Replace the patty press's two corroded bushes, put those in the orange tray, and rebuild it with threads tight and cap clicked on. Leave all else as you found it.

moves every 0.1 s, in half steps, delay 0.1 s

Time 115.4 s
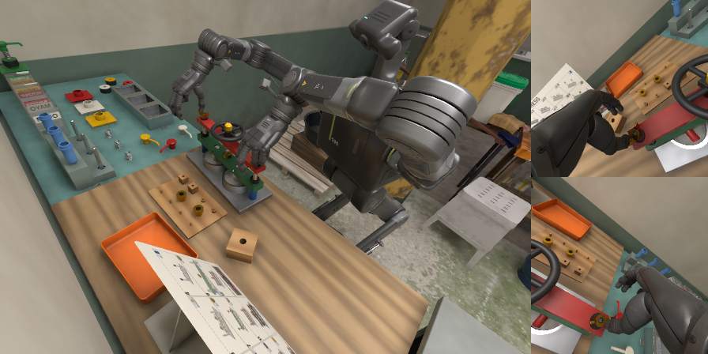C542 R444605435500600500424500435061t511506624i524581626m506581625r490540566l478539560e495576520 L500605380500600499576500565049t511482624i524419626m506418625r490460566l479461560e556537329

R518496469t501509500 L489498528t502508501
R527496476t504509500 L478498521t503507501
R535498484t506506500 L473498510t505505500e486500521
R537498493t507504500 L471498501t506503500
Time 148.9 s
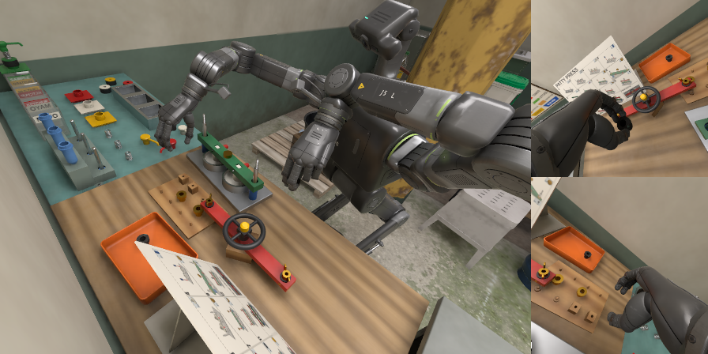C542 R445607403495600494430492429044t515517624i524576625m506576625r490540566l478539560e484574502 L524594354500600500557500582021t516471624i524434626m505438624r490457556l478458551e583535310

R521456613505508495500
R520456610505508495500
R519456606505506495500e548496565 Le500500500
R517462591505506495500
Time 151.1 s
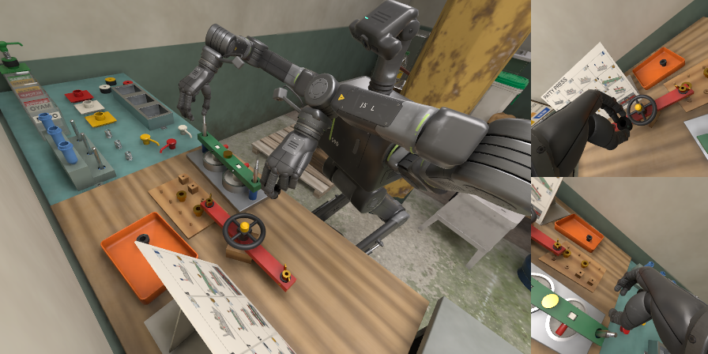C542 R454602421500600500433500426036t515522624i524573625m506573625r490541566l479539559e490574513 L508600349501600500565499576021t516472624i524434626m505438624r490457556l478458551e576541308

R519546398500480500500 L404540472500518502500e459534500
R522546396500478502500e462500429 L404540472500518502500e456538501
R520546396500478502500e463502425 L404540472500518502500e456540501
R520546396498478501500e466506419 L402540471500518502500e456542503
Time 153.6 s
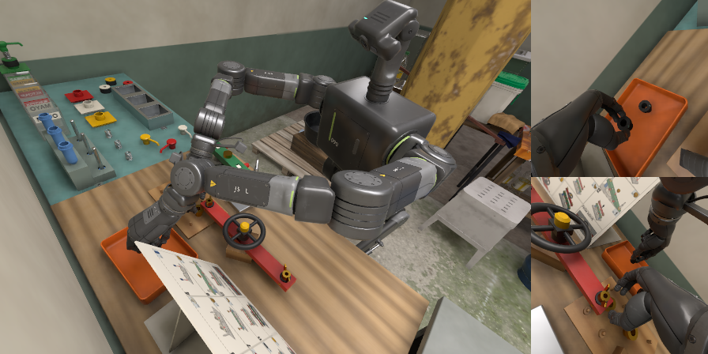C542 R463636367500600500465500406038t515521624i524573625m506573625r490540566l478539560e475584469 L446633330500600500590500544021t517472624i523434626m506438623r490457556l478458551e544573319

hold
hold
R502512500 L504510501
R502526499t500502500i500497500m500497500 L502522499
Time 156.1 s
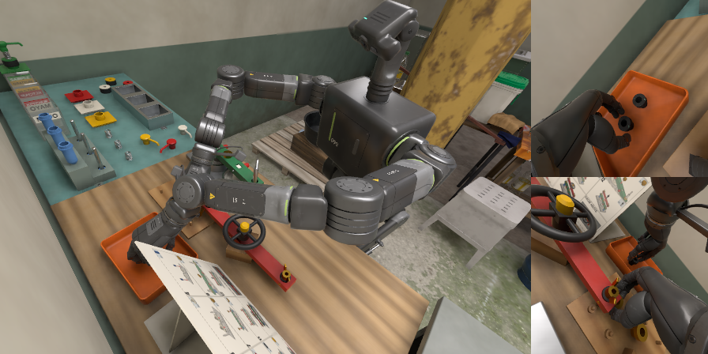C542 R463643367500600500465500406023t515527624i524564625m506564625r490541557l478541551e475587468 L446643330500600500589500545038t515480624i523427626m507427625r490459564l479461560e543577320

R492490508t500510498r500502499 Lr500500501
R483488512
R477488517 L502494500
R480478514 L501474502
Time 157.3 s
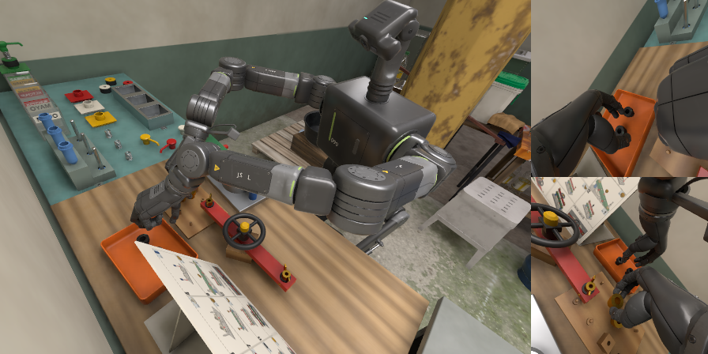C542 R457628375500600500462500408022t515527624i524564625m506564626r490543556l478542551e476580477 L446627347500600499598500518038t515480624i523427626m507427625r490459565l479461560e543570321

R494446591500518500500e518474579 L505476586500542500500e489500518
R494444598500520500500e523478582 L506478584502542500500
R495446596500520500500e527480581 L506480584502542500500
R493446595500520500500e530486578 L508488582500540500500
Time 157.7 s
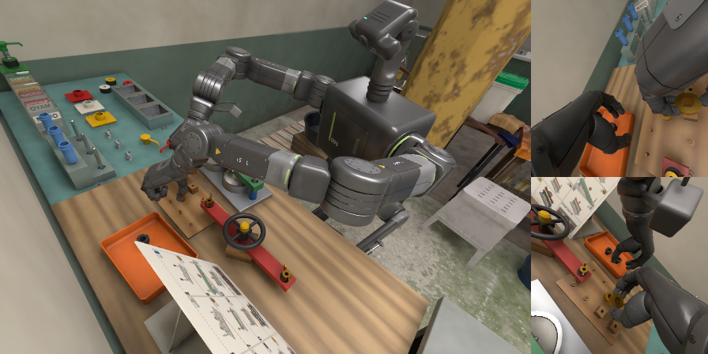C542 R456618393500600499450499413022t515527624i524564625m505564626r490543556l478542551e480576494 L447623364500600499599500489038t515480624i523427626m507427625r490459565l479461560e541570325

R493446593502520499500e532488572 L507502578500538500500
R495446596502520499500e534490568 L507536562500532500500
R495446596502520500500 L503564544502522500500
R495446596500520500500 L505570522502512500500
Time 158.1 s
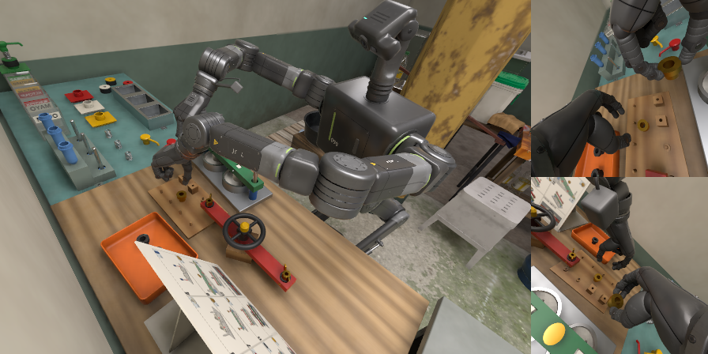C542 R454608411500600500439500421022t515527624i524564625m505564626r490543556l478542551e487573508 L448626378500600499594500466038t515480624i523427626m507427625r490459565l479461560e537575329

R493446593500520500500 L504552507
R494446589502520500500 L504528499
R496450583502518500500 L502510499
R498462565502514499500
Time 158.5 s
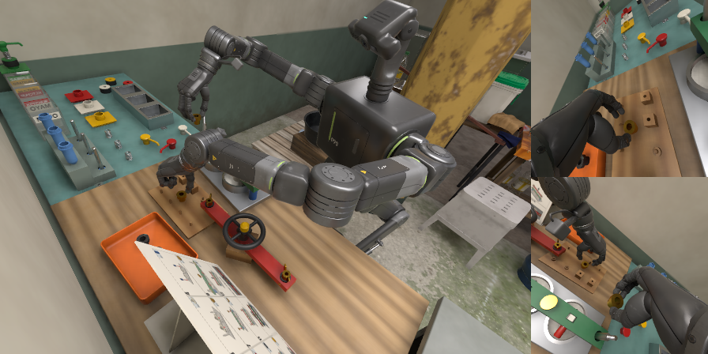C542 R452598430499600500429499430022t515527624i524564625m505564626r490543556l478542551e495574519 L448636380500600500593500462038t515480624i523427626m507427625r490459565l479461560e537579329

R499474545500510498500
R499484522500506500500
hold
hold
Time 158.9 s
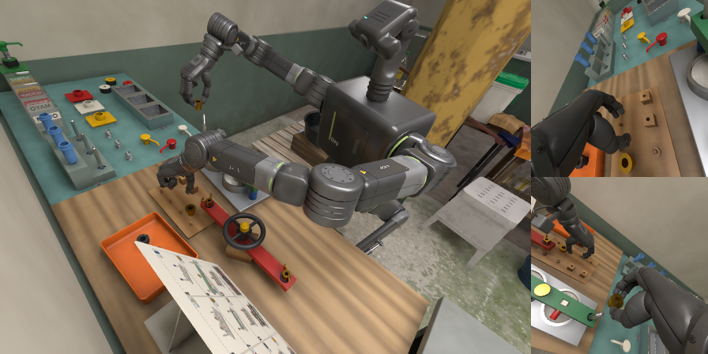C542 R451594438500600499424500435022t515527624i524564625m505564626r490543556l478542551e497574522 L448636380500600500593500462038t515480624i523427626m507427625r490459565l479461560e537579329

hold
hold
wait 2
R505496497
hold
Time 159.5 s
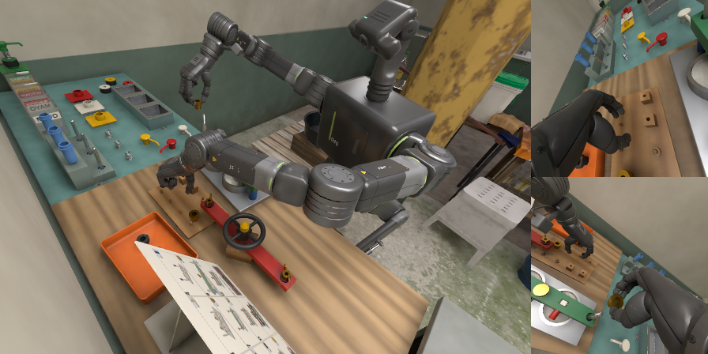C542 R451594438500600500424500435022t515527624i524564625m505564626r490543556l478542551e497574522 L448636380500600500593500463038t515480624i523427626m507427625r490459565l479461560e537579329

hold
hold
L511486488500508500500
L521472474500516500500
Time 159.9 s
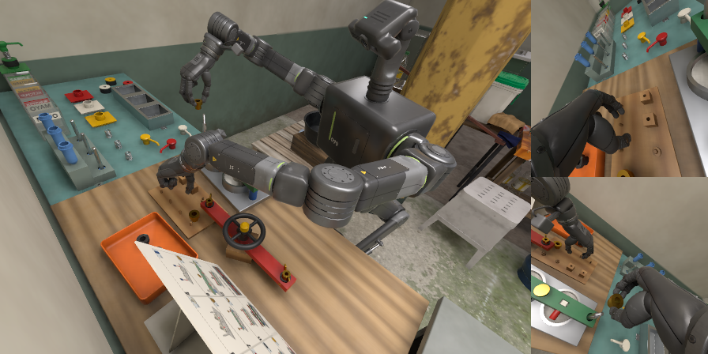C542 R451594438500600500424500435022t515527624i524564625m505564626r490543556l478542551e497574522 L448635379500600500592500461038t515480624i523427626m507427625r490459565l479461560e537579328

R502498499 L534456455500526500500
L543448445500532500500
L548452438500536500500e538494448
L548466438500536500500
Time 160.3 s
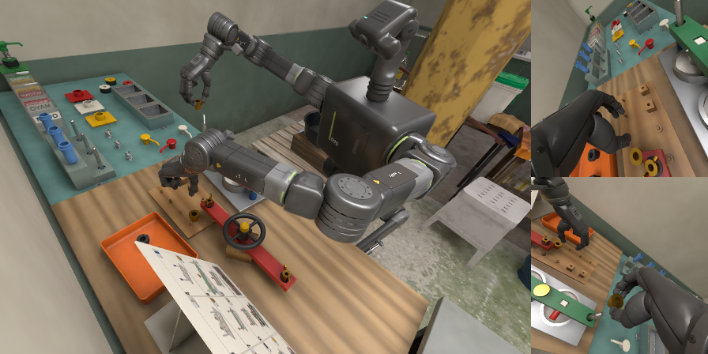C542 R451594437500600500424500435022t515527624i524564625m505564626r490543556l478542551e497574522 L455627369500600500583500444038t515480624i523427626m507427625r490459565l479461560e544578318

L539504450500530500500
L530542464500522498500
L517558482500512498500
L508548492
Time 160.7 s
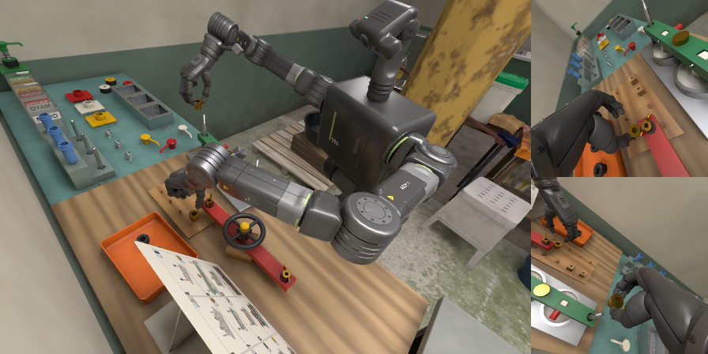C542 R451594437500600500424500435022t515527624i524564625m505564626r490543556l478542551e497574522 L461632362500600500573500431038t515480624i523427626m507427625r490459565l479461560e548584312

L503526497
hold
hold
hold
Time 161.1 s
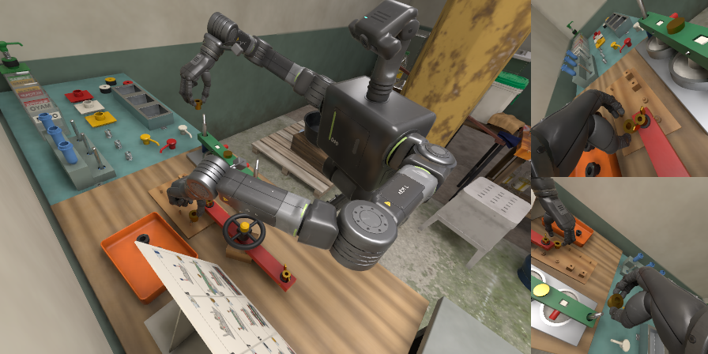C542 R451594438500600500424500435022t515527624i524564625m505564626r490543556l478542551e497574522 L461636362500600500572500431038t515480624i523427626m507427625r490459565l479461560e548586312

R516498510 L502512500
R528500521500500502500 L501528502t500498500i500504499m500503500
R528514521 L504536501500502500500t500496500i500506499m500505500
R516526510498500501500t500513496 L504530501t500496500
R508524502 L502518499t500496500i500504500m500505500e498506501
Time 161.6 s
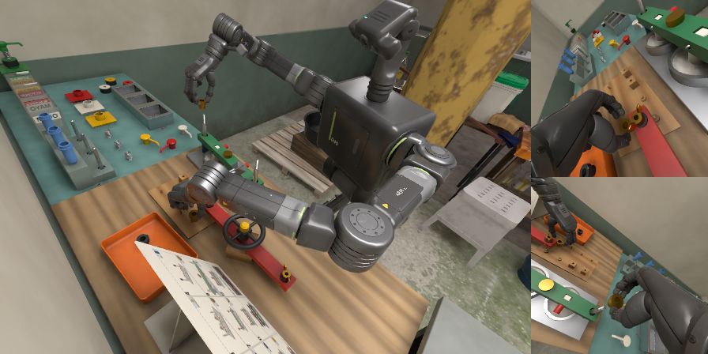C542 R455596441499600499424499435022t515527624i524564625m505564626r490543556l478542551e501577526 L461641362500600500572500431031t515477624i524431625m507430625r490459565l479461560e548590313

Lt500497500i500503500m500505500
Lt500497500i500503500m500505500
Lt500499500i500504500m500505500
Lt500501500m499500500
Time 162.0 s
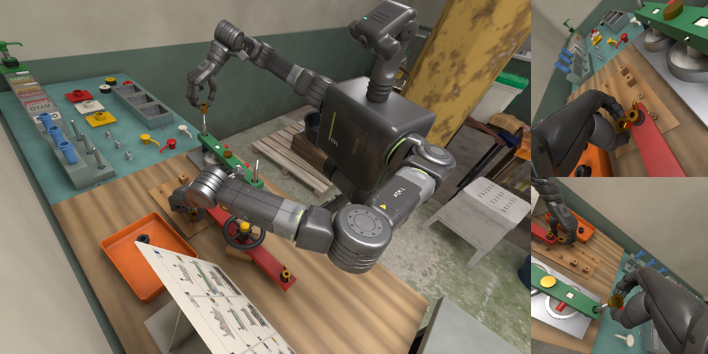C542 R455598441499600498424498435022t514527624i524564625m505564626r490543556l478542551e501578527 L461643362500600500572500430025t515475624i524435625m507435626r490459565l479461560e548589313

Lt500496499i500499500m499502499
Lt501489498i500501499m500504498r500500498l500500498
Lt501486497i499503499m500506498r500500497l500500497
Li499505499
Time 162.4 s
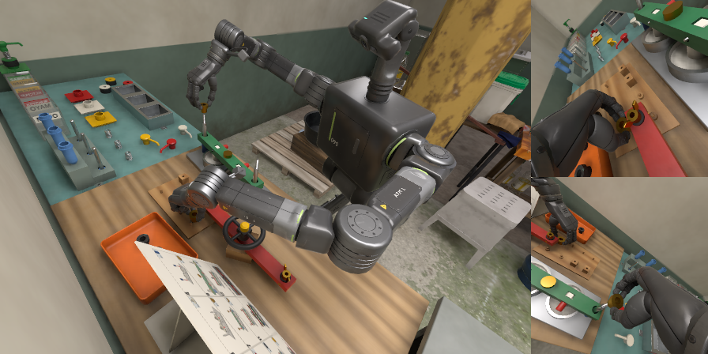C542 R455598441499600498424498435022t514527624i524564625m505564626r490543556l478542551e501577527 L461643362500600500572500430023t516473624i524434625m506436625r490459564l479461559e548589313

L502494499i499507499m500507498r500500497l501500497
L502476499r500500497
L502454500m500506498l501499498
L504428501i499506498r500500497l500500498
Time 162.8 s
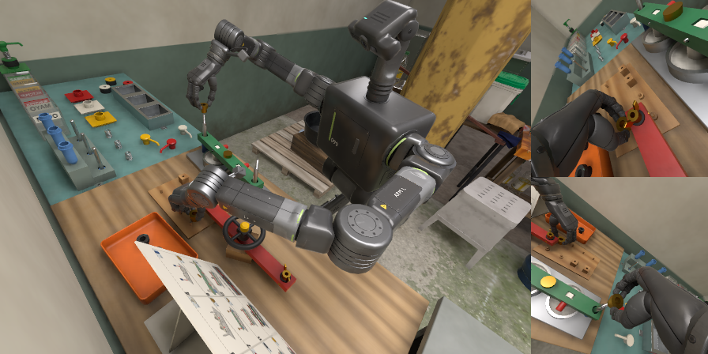C542 R455598441499600498424498435022t514527624i524564625m505564626r490543556l478542551e501577527 L461640362500600500572500430022t516473624i524435626m506437625r490460561l479461555e548587312

L506412501500498500500
L508402502500494500500t501487497i499507498r500499497l500500498e506446500
L515406506500488500500l500499498e511440497
R502498499 L530422514500478500500
